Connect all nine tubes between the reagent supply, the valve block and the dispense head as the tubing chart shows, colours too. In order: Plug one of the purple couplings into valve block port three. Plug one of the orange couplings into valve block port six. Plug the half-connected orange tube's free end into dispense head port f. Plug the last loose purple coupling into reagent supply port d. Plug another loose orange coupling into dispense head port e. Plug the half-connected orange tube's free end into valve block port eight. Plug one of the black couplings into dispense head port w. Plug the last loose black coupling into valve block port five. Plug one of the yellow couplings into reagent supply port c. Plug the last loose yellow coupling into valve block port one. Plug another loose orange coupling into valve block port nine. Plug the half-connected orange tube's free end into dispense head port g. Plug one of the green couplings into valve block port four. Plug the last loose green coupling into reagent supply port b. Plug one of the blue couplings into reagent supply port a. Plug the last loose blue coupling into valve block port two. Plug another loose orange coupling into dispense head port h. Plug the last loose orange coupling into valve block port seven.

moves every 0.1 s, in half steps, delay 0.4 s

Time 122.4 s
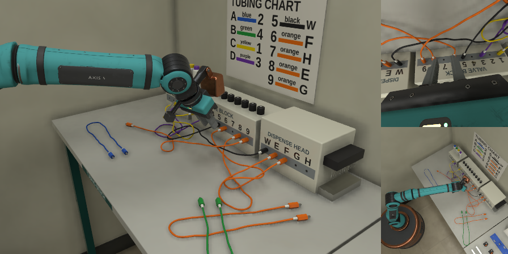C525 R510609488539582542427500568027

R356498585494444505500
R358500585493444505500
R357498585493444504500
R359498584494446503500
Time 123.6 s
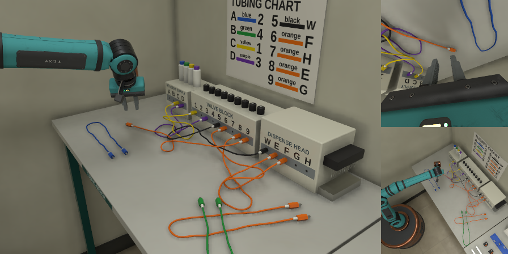C525 R442609528495588547401501489027

R498498500
hold
R498498500500498500500
R499504506502488500500
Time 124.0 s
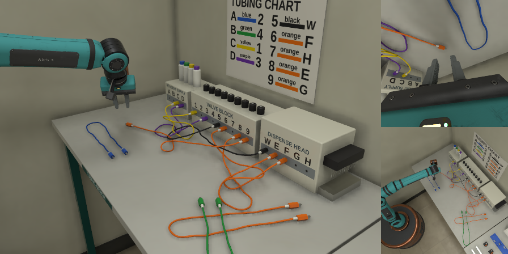C525 R435609532494588547401500487027

R500512514504474501500
R500526526510454504500
R499536535513436505500
R501546542514422508500
R503548544515416510500
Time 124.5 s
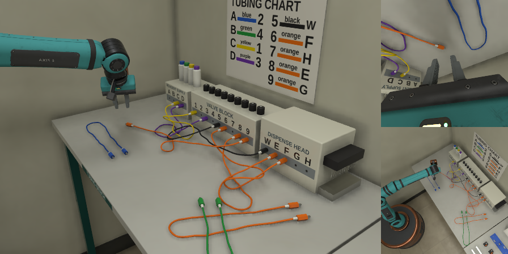C525 R435610533492588547401500483027

R502548544514414512500
R503550541514418512500
R501554533509434511500
R500560524506456510500
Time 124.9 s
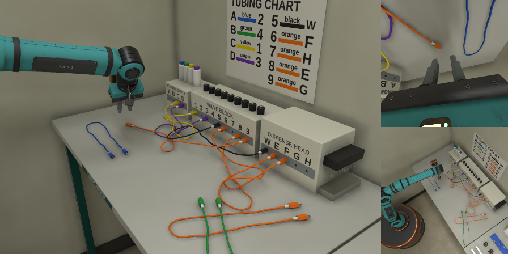C525 R436616539472584546414500449027

R498558511504476505500
R498548504
R497530499500496500500
R497514499500500500473
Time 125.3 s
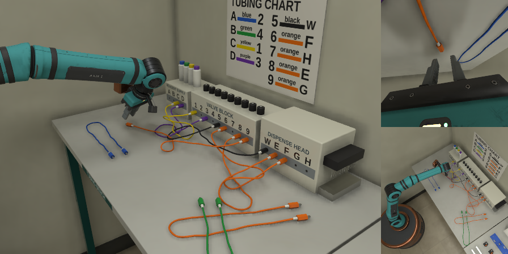C525 R437625545449579534444500417027

hold
R500498500500500500500
hold
R498496501
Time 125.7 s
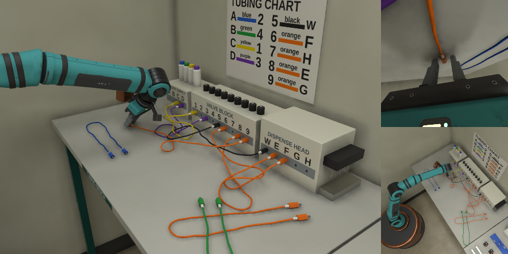C525 R436633546446578531450500413027

R496478500500502500500
R494460501500508500500
R490444506500526500500
R484438512500548500500
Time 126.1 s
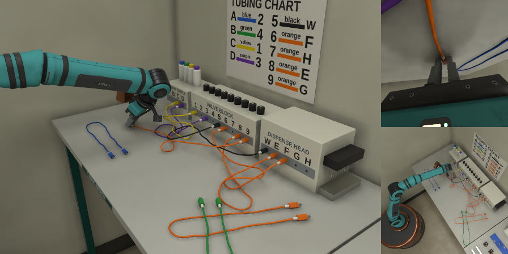C525 R437633546445578531450500413013

R479434516500570500500
R480432513502582499500
R498436491501586499500
R520440464501582498500
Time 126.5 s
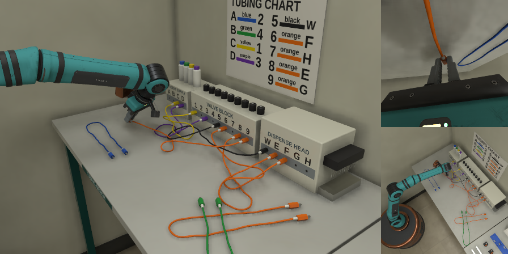C525 R436627547448578535443499418013

R548450434501570498500
R569458411501556498500
R579466397501546498500
R583470393501542498500
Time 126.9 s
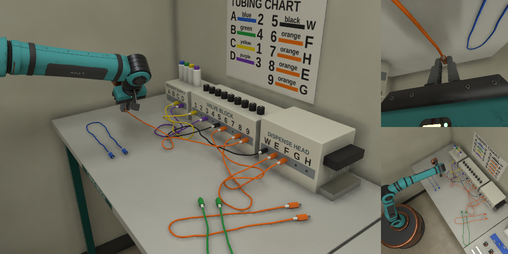C525 R433618549465578552416499445013

R584472392498542498500
R587474391498540498500
R587480392498540500500
R591484392500538500500
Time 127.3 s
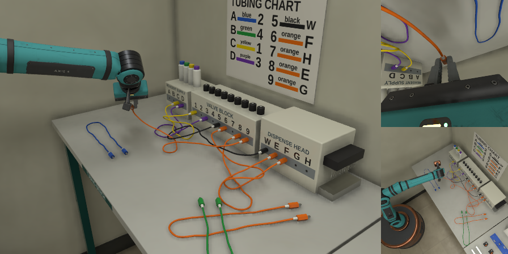C525 R445610534488577562402499481013

R591490393500538498500
R593494393500538498500
R592496394498538498500
R591498394498538498500
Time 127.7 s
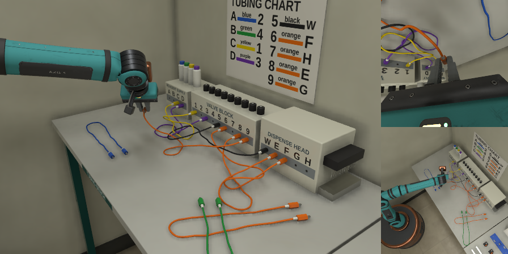C525 R460607516502578563400499504013

R592498394498536499500
R592498394499536498500
R592498394499536498500
R591498394499538498500
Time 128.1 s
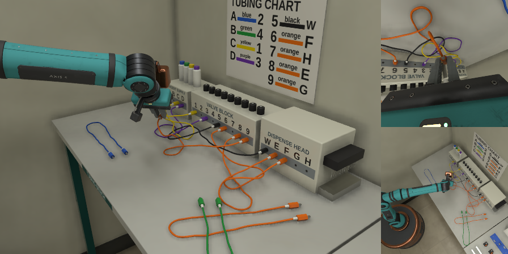C525 R475606498516577561403499526013

R591498393497538499500
R593498393497538499500
R595498395499536498500
R597498394499536498500
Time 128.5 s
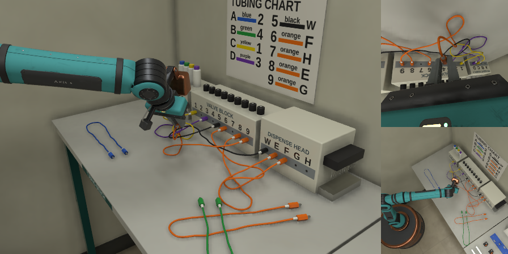C525 R491606481528577557411500545013

R606502398499534498500
R613506404497530500500
R624512410496526501500
R632516416496524501500
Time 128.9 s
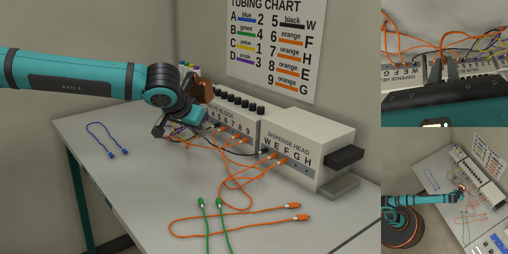C525 R505606465538578550421500561013

R635520423496522502500
R635526433497520500500
R623540455497516500500
R607552478499512502500
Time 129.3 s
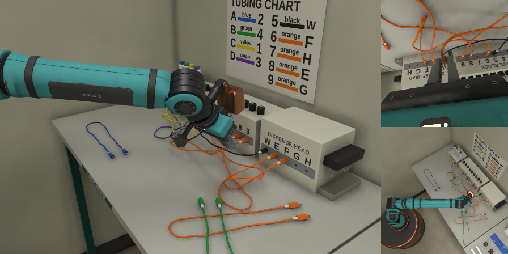C525 R526608447546579541434500575013

R579554500
R554546510
R528528512
R510510507499500497500
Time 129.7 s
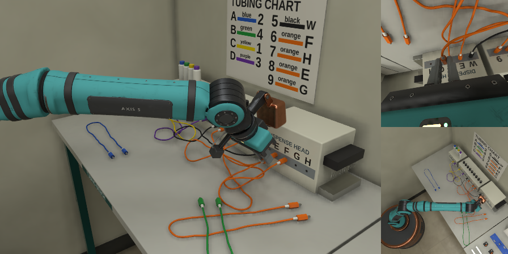C525 R548613437549580534443500582013

hold
hold
hold
hold
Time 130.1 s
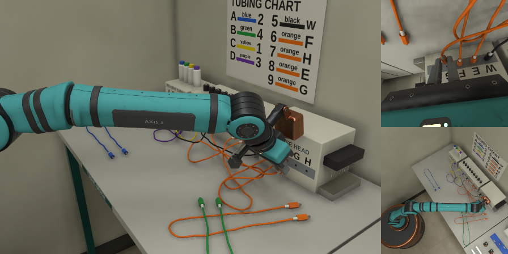C525 R558621438549580533444500583013

R510498507501502498500
R520498513
R528498519502502497500
R528498519
R526494519
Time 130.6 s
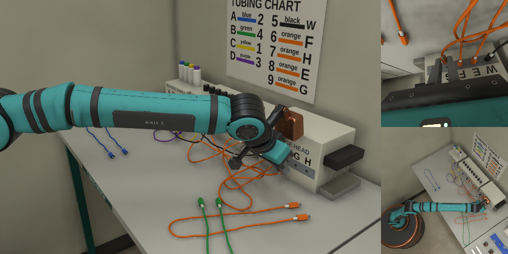C525 R558621438550580533445500583013

R524496518
R521496516
R519498515
R517498511
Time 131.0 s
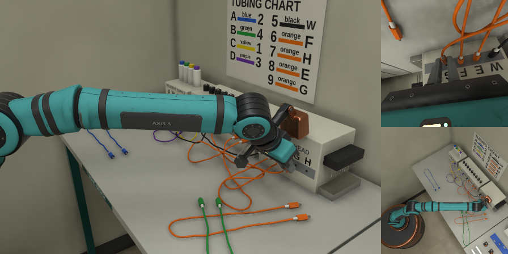C525 R562621441551579533445500584013

R510498507
R502498501
R497498498
R495498497
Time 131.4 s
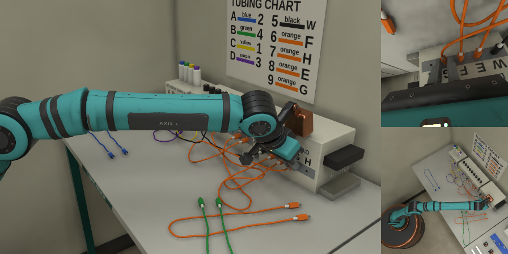C525 R565621443551579534445500584013

hold
hold
hold
R496498499499500502514
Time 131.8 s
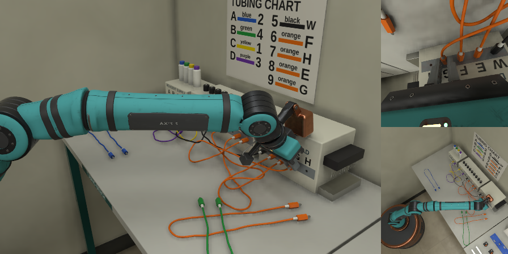C525 R565621443551579534445500584013

hold
hold
hold
R491488496
R479474489
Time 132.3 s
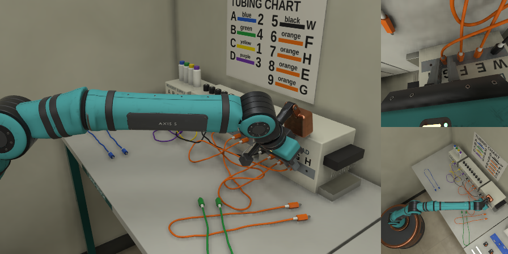C525 R565621443552579534446500584022

R459452475500496500500
R434432462500492500500
R412430452500474500500
R396448447500448500500
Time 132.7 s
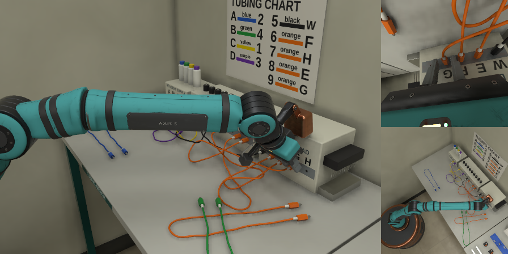C525 R565621442551579533446500584027

R384470448500424500500
R381488451500408500500
R379498452500400500500
R376500450501396502500
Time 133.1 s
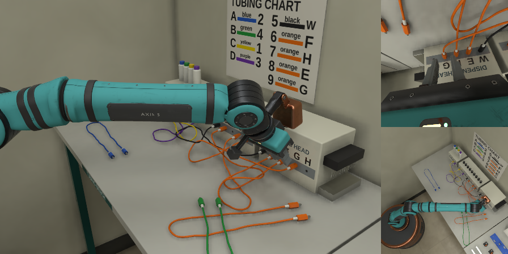C525 R556613437550579536441500581027

R381516451503404501500
R390542455503420501500
R409562462502444502500
R436566475500468504500
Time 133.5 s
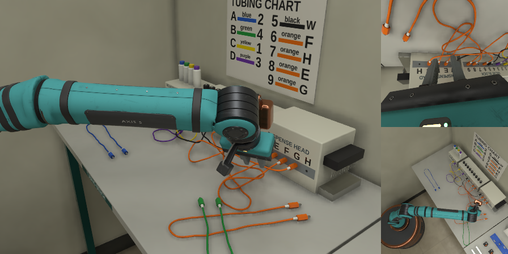C525 R535610428525579556408501539027

R462552484500484504500
R480530493
hold
R496502500
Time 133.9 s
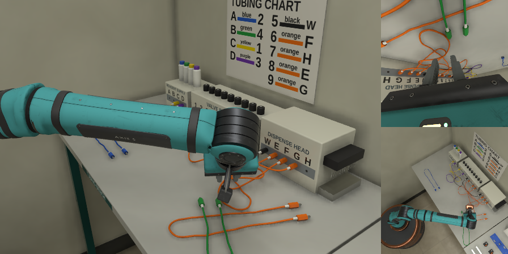C525 R518617421499579562400501497027

hold
hold
R497520508498500500491
R495542516496500498500
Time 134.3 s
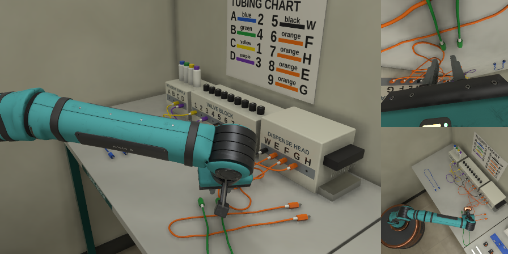C525 R515622419496579562400500493027

R495558518
R495556514496500500500
R496538506
R498520504498500500500
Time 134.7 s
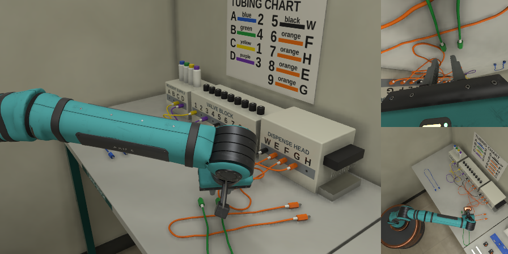C525 R515624420495579561400500493019

hold
hold
hold
R498500500500500500482
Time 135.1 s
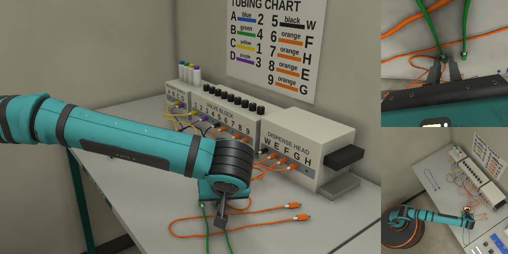C525 R514633422496580560400500493018

hold
hold
hold
R496488502
R496466502
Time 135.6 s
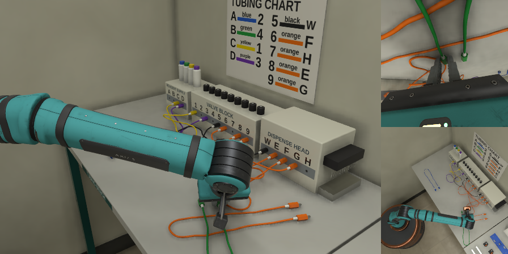C525 R514633422496580559400500493014

R496444502
R496430500
R498442500
R498462500
hold
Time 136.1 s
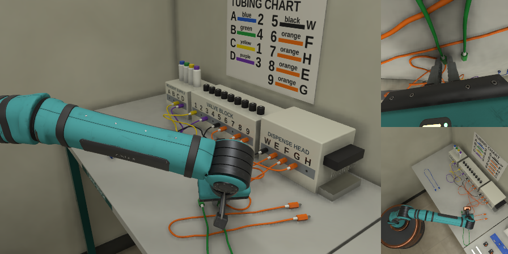C525 R514632422496580559400500493013

hold
hold
hold
R498476502
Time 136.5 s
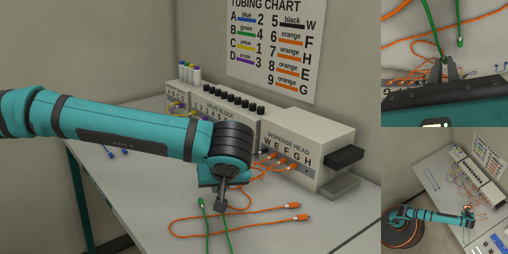C525 R514623422496580559400500493013

R495456510500504500500
R491434537500516500500
R483426571500528500500
R473432607502544498500
R464446630502556498500
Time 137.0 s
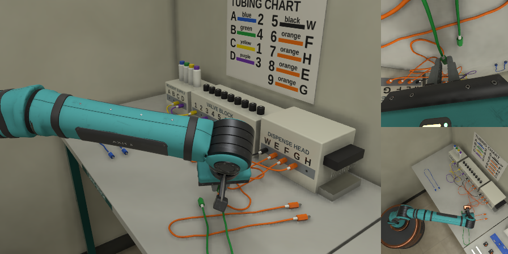C525 R514622422496580559400500493013

R451462643502562498500
R441474646502566498500
R432484644501566498500
R427490644501566497500
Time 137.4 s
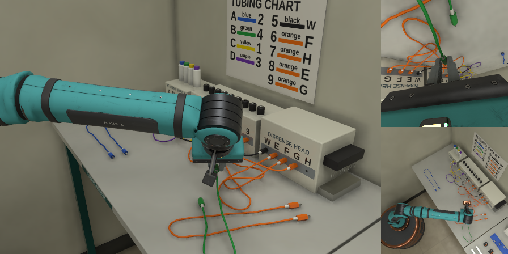C525 R513611432503580559400500506013

R430496646503564497500
R441502650502560496500
R462508654503552498500
R484512658502544499500
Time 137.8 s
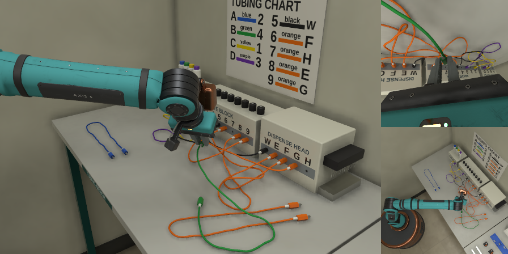C525 R504607456525580555409500542013

R509518654501536499500
R529526648501528499500
R542540626501518498500
R550552604501512498500
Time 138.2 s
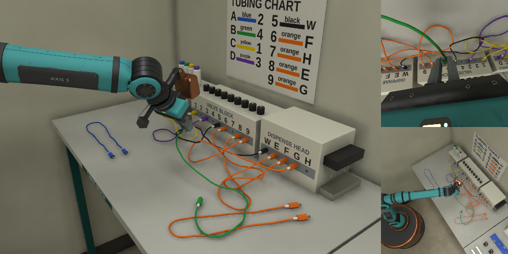C525 R495607480543579543429500571013

R546554571
R536546546
R521530523
hold
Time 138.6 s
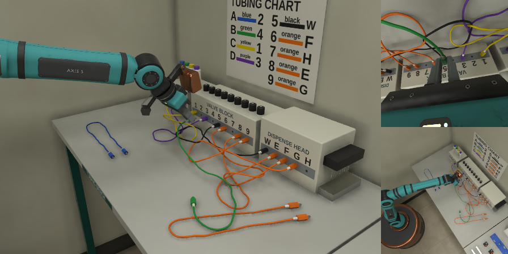C525 R499612505550579535443500582013

hold
hold
hold
hold
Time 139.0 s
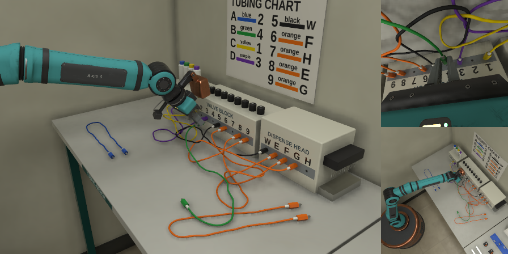C525 R505620515551579534445500584013

hold
hold
hold
hold
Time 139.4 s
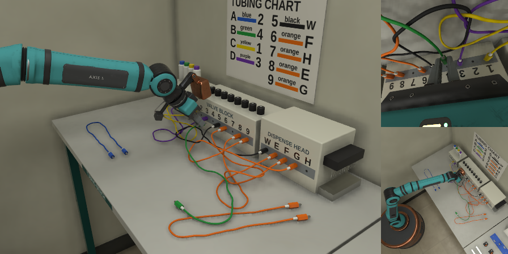C525 R506621515552579534445500584013

R512496508499502502500
R523498515498502503500
R532498521
R529500521
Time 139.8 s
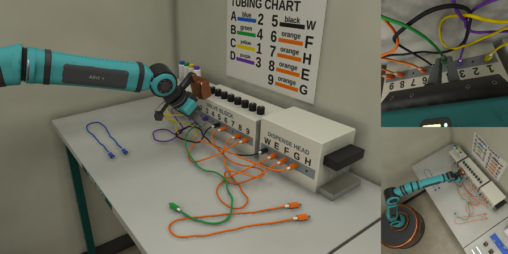C525 R506621515552579534445500584013

R526494519
R522496517
R521496516
R517498514
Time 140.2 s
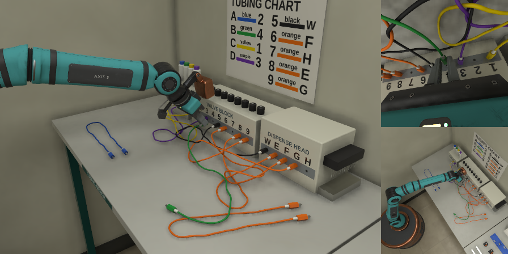C525 R509621517551580533446500584013

R514498511
hold
R502498501
R497498498
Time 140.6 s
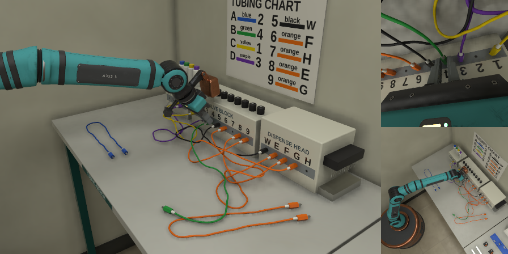C525 R513621520550580532446500584013

R495498497
hold
hold
hold
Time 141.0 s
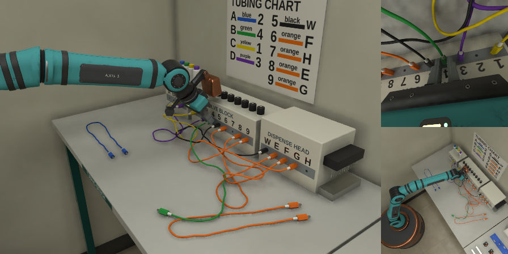C525 R514621521549581532446500584013

hold
hold
hold
hold
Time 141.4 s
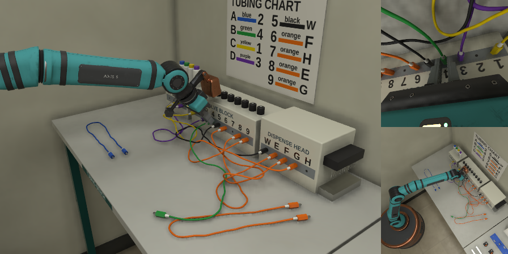C525 R514621521551580533446500584013

hold
hold
hold
R495496497499500502515
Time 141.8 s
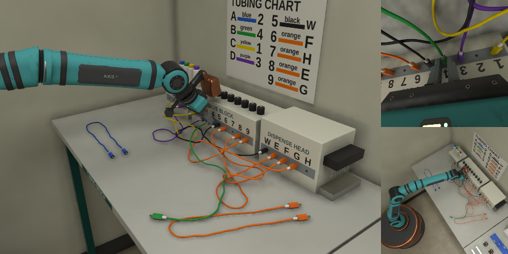C525 R514621521551580533446500584013

R495496497499500502514
hold
hold
hold
